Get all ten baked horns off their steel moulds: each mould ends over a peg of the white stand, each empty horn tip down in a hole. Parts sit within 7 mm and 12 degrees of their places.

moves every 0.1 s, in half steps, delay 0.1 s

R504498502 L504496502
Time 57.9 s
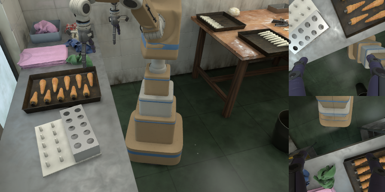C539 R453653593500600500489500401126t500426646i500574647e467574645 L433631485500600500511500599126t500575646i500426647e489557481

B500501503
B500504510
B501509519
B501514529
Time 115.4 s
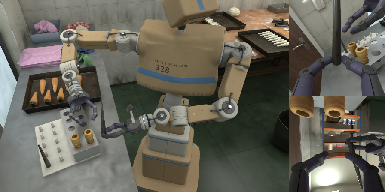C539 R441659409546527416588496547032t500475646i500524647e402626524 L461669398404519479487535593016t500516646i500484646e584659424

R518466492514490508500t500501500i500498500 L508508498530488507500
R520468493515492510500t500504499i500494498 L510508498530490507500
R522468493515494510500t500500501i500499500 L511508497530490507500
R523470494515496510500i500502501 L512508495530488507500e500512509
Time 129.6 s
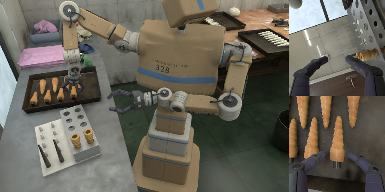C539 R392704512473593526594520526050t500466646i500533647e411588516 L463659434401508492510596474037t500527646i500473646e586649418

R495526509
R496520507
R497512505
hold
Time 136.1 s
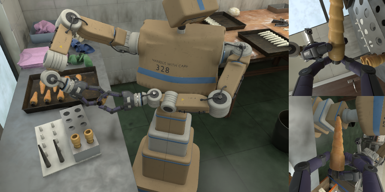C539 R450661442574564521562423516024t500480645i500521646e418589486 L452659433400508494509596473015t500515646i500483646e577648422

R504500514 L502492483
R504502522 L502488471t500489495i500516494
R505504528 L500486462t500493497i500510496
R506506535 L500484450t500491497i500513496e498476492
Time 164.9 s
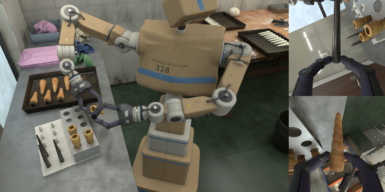C539 R441675440551565444586459531026t500479645i500521646e408597529 L452654407401510501510593466015t500514646i500483646e578643420

R488486480470522518500
R488486480472524519500
R488484480472524519500
R488482480473524517500
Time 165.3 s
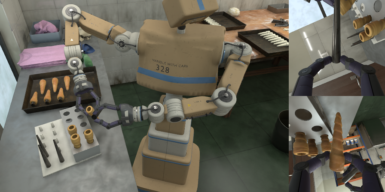C539 R437672434531556423595478522026t500479645i500521646e408599533 L452654407401510501510593466015t500514646i500483646e578643420

R486482479474524518500
R486484479475524516500
R485490476475524516500
R485498478481522515500
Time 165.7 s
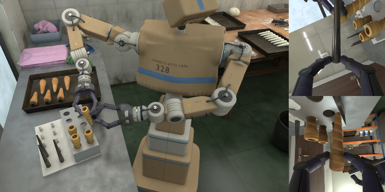C539 R433669429510542410599493508026t500479645i500521646e405608533 L452654407401510501510593466015t500514646i500483646e578643420

R492500489489514508500
hold
hold
hold
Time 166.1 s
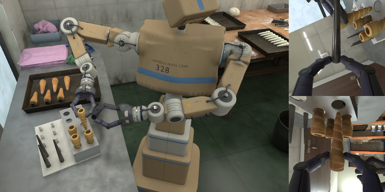C539 R431669426500536407600498500026t500479645i500521646e404614532 L452654407401510501510593466015t500514646i500483646e578643420

R502512501497500501500 L503502506521496502500
R502526501 L503508511546490504500e500526509
R502534501497500501500 L503512515554488504500
R504538502 L507510517554488504500
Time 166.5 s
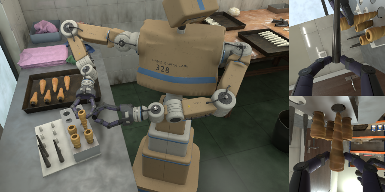C539 R431673426500535406600499500026t500479645i500521646e403619531 L452655408400509498509599487015t500514646i500483646e579648421

R503550504 L507512517556490505500
R503560504 L507514517555490507500
R504552502 L504514518555490507500
R504534502t500504499i500494499 L504514518553490508500
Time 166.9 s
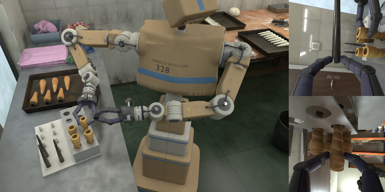C539 R431685426500534406600499500026t500479645i500521646e403631529 L453659412400507493504596529015t500514646i500483646e579658425

R504516502t500501500i500498500 L506516519553490508500
Rt500499500i500501500 L506516519553492508500e497538530
Rt500497500i500503500 L506514519549492510500e497532528
Rt500495500i500505500 L504512518544492510500e496530529
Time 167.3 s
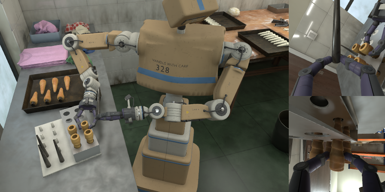C539 R431689426500534406600499500028t500477646i500522646e403633529 L454663415401505489496577564015t500514646i500483646e579667432

Rt500491500i500509500 L505512516543494509500
R503492504 L506512514541494508500
R504464509501494503500 L505512516543494509500e498520521
R504430514501488507500 L503510515542496511500e500510509
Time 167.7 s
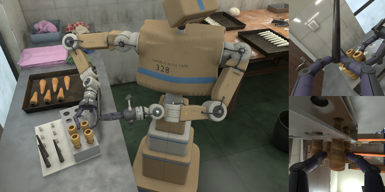C539 R431688426501535406600499500045t500469646i500530647e403629529 L454666418401502485488551585015t500514646i500483646e579673438

R508408506502480510500 L506512514540496510500e502506505
R511396497501472512500 L506512514540496510500e501504507
R514396491502468513500t500504499i500494499 L505510516540496510500e499504506
R514404491504468514500t500503500i500498500e527410512 L504512514536496510500e498502504
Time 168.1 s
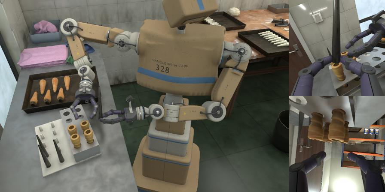C539 R433668427514536408598507517047t500468646i500531646e406606533 L454669421402500482483521596015t500514646i500483646e580674439

R509440496502480508500t500503500i500495500 L504506509521498507500e499494493
R505476498501492503500t500499501i500501501 Le498484483
R503486499502496501500t500504500i500496500 L502498501504500500500e497484485
R508460498504486505500t500502500 L502502505516498504500e496500503
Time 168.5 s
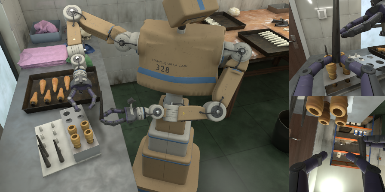C539 R434657426523539411595511529041t500470646i500528647e409598534 L455671422402499481481507598015t500514646i500483646e580673437

R518430496509476509500t500505499i500492498 L505506512526498507500
R525426500518474509500t500504500i500495500 L506502510518498505500
R527434505524478511500t500504500
R530446512532480508500t500501500i500499500
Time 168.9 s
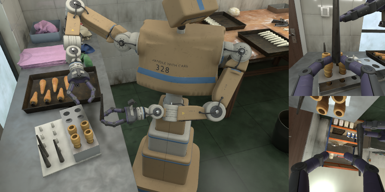C539 R438645425534549419588513545029t500476645i500522646e415586534 L455672424402498479479493598015t500514646i500483646e580675439

R537462515539482507500t500504499i500493498
R544486512543484509500t500501500i500497500e535444448
R545504506539486507500t500504499i500494498e520464441
R530504503523490503500t500499501i500504501e507484458
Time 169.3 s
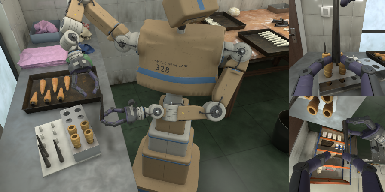C539 R446640428539572442581503558022t500479645i500518645e423573524 L455672424402498479479493598015t500514646i500483646e580675439

R510498503506496501500i500504501e499498486
hold
hold
hold
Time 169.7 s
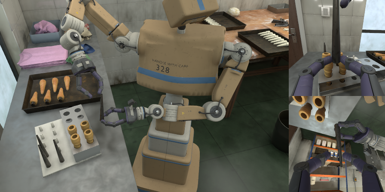C539 R448641429539576448580500560026t500478646i500521646e423573523 L455672424402498479479493598015t500514646i500483646e580675439

R504498500
R504498500 L503498499
R504496500 L503498499
L504496500
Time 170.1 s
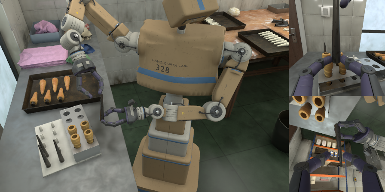C539 R448641428540576448580500560026t500478646i500521646e423573523 L455672423402498479479493598015t500514646i500483646e580675439

R504496502
hold
hold
R507502499498496504500
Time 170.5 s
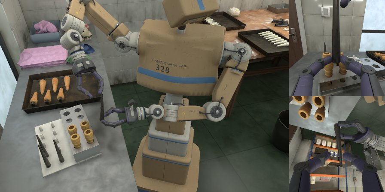C539 R448641428540576448580500560026t500478646i500521646e423573523 L455672423402498479479493598015t500514646i500483646e581675439

R515510497494490508500e488512489
R521514495492486511500e482516486
R519516494492484511500e492508482
R516512495494488508500
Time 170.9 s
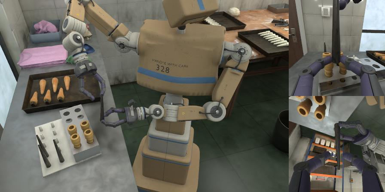C539 R451644427539576448574507567026t500478646i500521646e421574520 L455672423402498479479493598015t500514646i500483646e581675439

R511506497
R509508496
R513518489
R515520485
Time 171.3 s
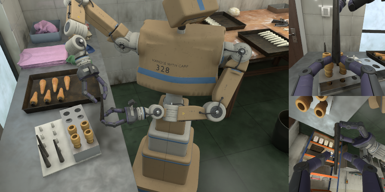C539 R453647426539576448571510569026t500478646i500521646e421575517 L455672423402498479479493598015t500514646i500483646e581675439

R513516489
R508508493
hold
hold
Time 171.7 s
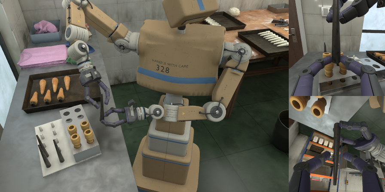C539 R455650423539576448571510569026t500478646i500521646e421575513 L455672423402498479479493598015t500514646i500483646e581675439

Rt500505500i500496500
hold
Rt500505500i500496500
Rt500505500i500496500
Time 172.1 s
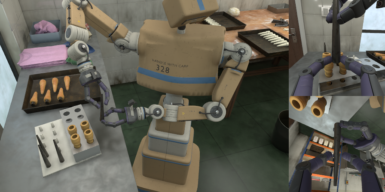C539 R455650423539576448572510569018t500483646i500518646e421575513 L455672423402498479479493598015t500514646i500483646e581675439

Rt500505500i500496500
Rt500505500i500496500
Rt500505500i500496500
Rt500505500i500496500
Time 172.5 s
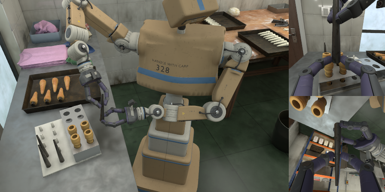C539 R455650423539576448572510569010t500488646i500514647e421575513 L455672423402498479479493598015t500514646i500483646e581675439

Rt500502499i500496499
Rt500505497i500491496
Ri500490496 Lt500492497i500508498
Rt500507497i500490496
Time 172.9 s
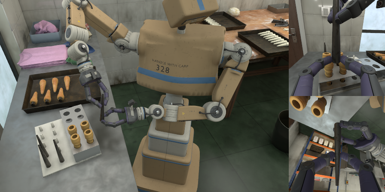C539 R455650423539576448572510569008t500489646i500513646e421575513 L455672423402498479479493598015t500514646i500483646e581675439

hold
Lt500494497i500510497
hold
hold
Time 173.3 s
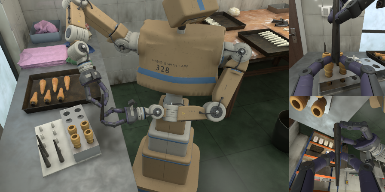C539 R455650423539576448572510569007t500489646i500513646e421575513 L455672423402498479479493598015t500513645i500482647e581675439

hold
R503496504
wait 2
Li500509497
Lt500497499i500504499
Lt500501500i500499500
Lt500502500i500498500
Lt500504500i500496500
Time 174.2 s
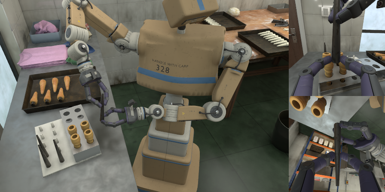C539 R455650423539576448572510569007t500489646i500513646e421575514 L455672423402498479479493598017t500515646i500481647e581675439

Lt500512500i500490500
Li500493499
hold
Li500499500
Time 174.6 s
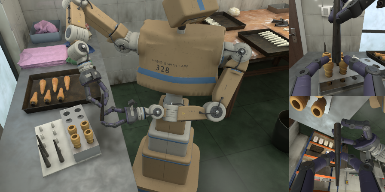C539 R455650423539576448572510569007t500489646i500513646e421575514 L455672423402498479479493598036t500526646i500474647e581675439

R478490495498512499500 L504496502
R441478484494528494500 L505496503
R414478474491542491500 L515498506
R402490470492550489500 L528498508
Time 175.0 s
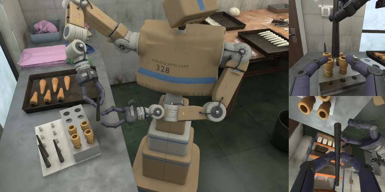C539 R446648420534573440581510558007t500489646i500513646e418578518 L456672423402498479479493598038t500527646i500473647e582675439

R402502470492554489500 L543498509
R406510472492556489500 L556498510
R413520476493558492500 L546496511
R422532481497556494500e495506472 L521496507
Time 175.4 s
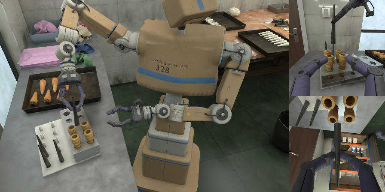C539 R424649413513567427598504521007t500489646i500513646e415583518 L465672425402498479479493598038t500527646i500473647e591679438

R428542486498556495500 L505498503
R439550490500554496500
R452562497502552496500
R466570500504546497500
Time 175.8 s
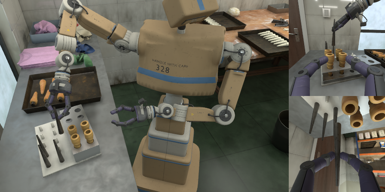C539 R408659410486567427598499481007t500489646i500513646e414584508 L466672425402498479479493598038t500527646i500473647e591679438

R474576502505538498500
R478578502504528500500
R487556502504514502500
R498524504502506501500
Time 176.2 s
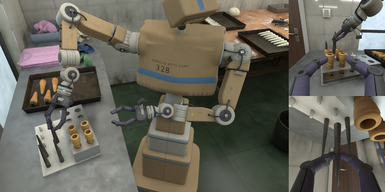C539 R401677410469570435590500457007t500489646i500513646e414588495 L466672425402498479479493598038t500527646i500473647e591679438

hold
hold
hold
R502496501
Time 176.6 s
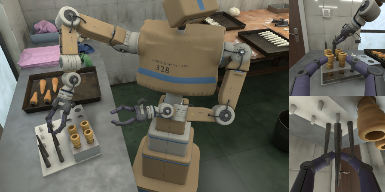C539 R401678410468570436590500456007t500489646i500513646e414588495 L466672426402498479479493598038t500527646i500473647e591679438

hold
L501498503
hold
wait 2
R501502503499502497500
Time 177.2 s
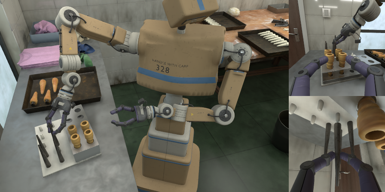C539 R401678410468570436590500456007t500489646i500513646e414589495 L466672426402498479479493598038t500527646i500473647e591679438

R498510504496506495500
R498522504
R501532503 L502496501497500501500
R504532502e498520478 L503494504483502498500e500486484
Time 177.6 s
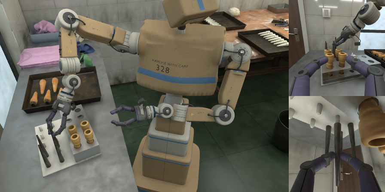C539 R400683410468569435588497453007t500489646i500513646e413592493 L466672426402498479479494598038t500527646i500473647e591679438

R504526502 L506492506467504494500
R504520502 L507492508459504492500
R504512502 L506492510459504492500
R503506504 L505490512459504492500
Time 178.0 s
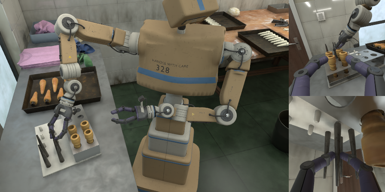C539 R400689410468569435588497453007t500489646i500513646e412595491 L466671427402498483483522596038t500527646i500473647e592675433

R502498501t500504498i500492497 L506490510461504493500
Rt500501499i500497499 L506490510460504494500
R503492504t500499500i500501500 L504490509460504494500e498476478
R507474517503498499500t500497500i500504500 L503490511460504494500e496474478
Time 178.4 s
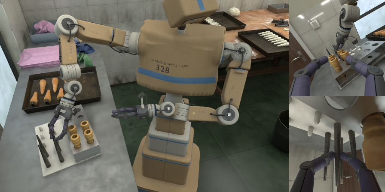C539 R400689410468569435588497453009t500488646i500514646e412595491 L467670429401499486487551585038t500527646i500473647e592671429

R507456533507496499500t500495500i500505500 L505490512460504494500
R503456554515492501500t500492500i500507500 L506490514460504494500
R497466569522486501500i500504500 L504490514460504494500
R491480581529482502500 L503490511460506494500
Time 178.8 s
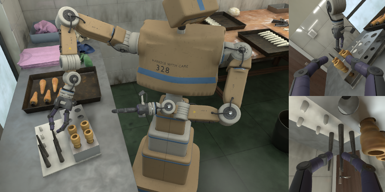C539 R400681421472576441591502459023t500481646i500520646e412588503 L467668432401499489492575566038t500527646i500473647e592667426

R486492590534480505500t500495500i500504500e512468545 L503488511459506496500
R482500593536478505500e516470534 L503490511461504497500
R480504596537476506500t500494500i500506500e514474528 L503488511461504497500
R478508597537476506500t500494500i500506500e514478521 L502490513461506497500
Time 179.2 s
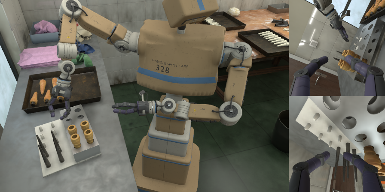C539 R396682441478587457596513477032t500475646i500524647e415582513 L467666434400499493497591540038t500527646i500473647e592663423

R475510598537476506500t500495500i500506500e514480512 L501490512458506498500
R474512595537478506500t500493500i500507500e513482500 L501490512460506499500
R472510594538478505500t500495500e513484493 L498488512460506499500
R471510593538478505500e505494496 L498488512460504499500
